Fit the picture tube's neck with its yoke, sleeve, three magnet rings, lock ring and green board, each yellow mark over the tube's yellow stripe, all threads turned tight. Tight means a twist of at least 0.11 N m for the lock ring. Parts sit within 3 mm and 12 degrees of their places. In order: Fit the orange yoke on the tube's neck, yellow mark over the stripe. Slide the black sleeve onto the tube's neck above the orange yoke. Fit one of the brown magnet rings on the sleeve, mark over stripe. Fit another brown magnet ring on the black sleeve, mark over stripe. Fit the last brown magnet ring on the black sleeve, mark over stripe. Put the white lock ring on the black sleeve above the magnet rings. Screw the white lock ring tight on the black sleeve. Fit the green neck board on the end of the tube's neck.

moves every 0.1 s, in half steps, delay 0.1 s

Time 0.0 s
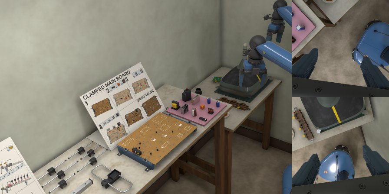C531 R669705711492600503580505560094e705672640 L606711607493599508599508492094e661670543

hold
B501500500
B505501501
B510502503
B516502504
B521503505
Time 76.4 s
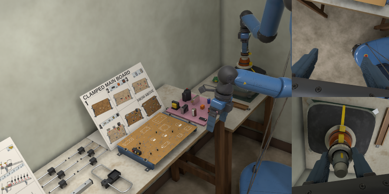C531 R636726743500600499442499419048e642668664 L547705523480598499564514576094e634672530

R500508502500606500500
R502510502500606500500
R502510500500606498500
R502508500500606498500
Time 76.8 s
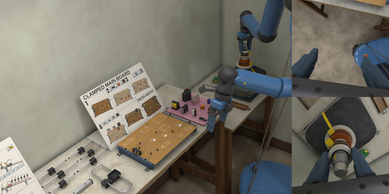C531 R636726743500600500401499485048e642668664 L547705523480598499564514576094e634672530

R502508500500606498500
R502508500500606498500
R502508500500604498500
R502508500500604498500
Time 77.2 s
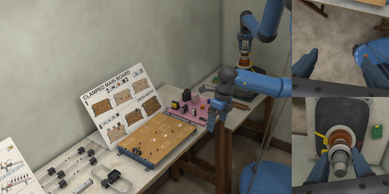C531 R636726743500600500420500560048e642668664 L547705523480598499564514576094e634672530

R502508500500606498500
R502508500500606498500
R502508500498606498500
R502508500498606498500
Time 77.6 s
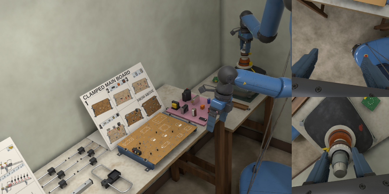C531 R636726744500600500487500599048e642668664 L547705523480598499564514576094e634672530

R502508500500606498500
R502508500500606500500
R502508500498606500500
R502508500498594500500
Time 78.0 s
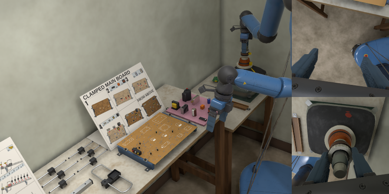C531 R636726744500600500554500584048e642668664 L547705523480598499564514576094e634672530

R502508500500576500500
R502506500500550500500
R502502500498522500500
R502500500498506500510
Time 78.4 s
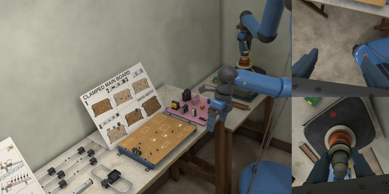C531 R636726744500600500591500542048e642668664 L547705523480598499564514576094e634672530

hold
hold
hold
R500498500
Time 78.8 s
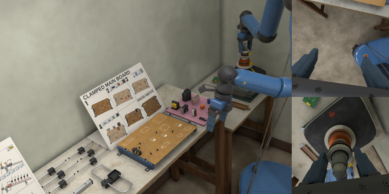C531 R636726744500600500592500540058e642668664 L547705523480598499564514576094e634672530

hold
hold
hold
R500500500500472500500
R500500500500440500500
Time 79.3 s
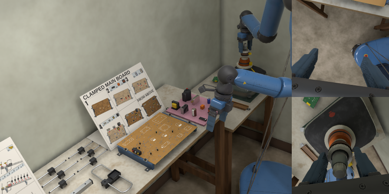C531 R636726744500600499588500548058e642668664 L547705523480598499564514576094e634672530

R500500500500416500500
R500500500500398500500
R500500498500390500500
R500498498500388500500
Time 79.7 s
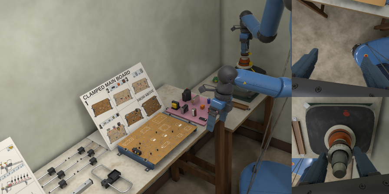C531 R636726743501600500533500594058e642668664 L547705523480598499564514576094e634672530

R500498500500388500500
R500500500498388500500
R500500500498390500500
R500500500500390502500
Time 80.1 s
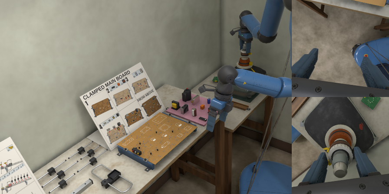C531 R636726743501600500461501592058e642668664 L547705523480598499564514576094e634672530

R500500500500388502500
R502500500500388500500
R500500500500390500500
R500500500500390500500
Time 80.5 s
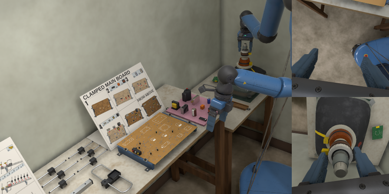C531 R636726743500600500405500531058e642668664 L547705523480598499564514576094e634672530

R500498500500388500500
R500498500500388500500
R500500500500388500500
R500500500500390500500
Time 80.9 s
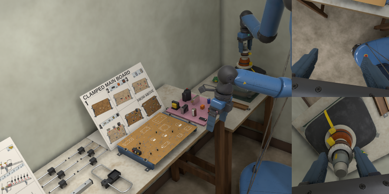C531 R636726743500600500414500449058e642668664 L547705523480598499564514576094e634672530

R500500500500390500500
R500500500500388500500
R500500500500388500500
R500500500500390500500
